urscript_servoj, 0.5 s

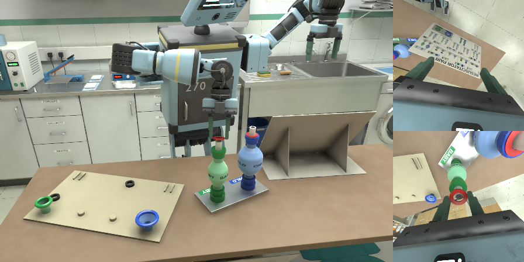R joints 119 23 -103 97 91 -84 96, 497 -98 268, 24 -11 -97, 39 92 -1, 41. L joints 8 130 22 105 133 -94 25, 340 391 461, 0 0 -100, 0 100 0, 110. Torso joints 505. Base. Camera 1298 -424 700, -86 27 -43, 30 95 -1
servoj([2.0727, 0.3994, -1.7966, 1.6869, 1.5859, -1.4731, 1.6698]) # right
rq_move(160) # right
servoj([0.1315, 2.2603, 0.3872, 1.8251, 2.3143, -1.6464, 0.4421]) # left
rq_move(0) # left
set_torso([0.505])
set_base([0.000, 0.000, 0.0000])

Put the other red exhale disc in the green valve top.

servoj([2.0606, 0.4008, -1.8023, 1.6772, 1.5740, -1.4643, 1.6605]) # right
rq_move(169) # right
set_base([0.000, 0.000, -0.0001])
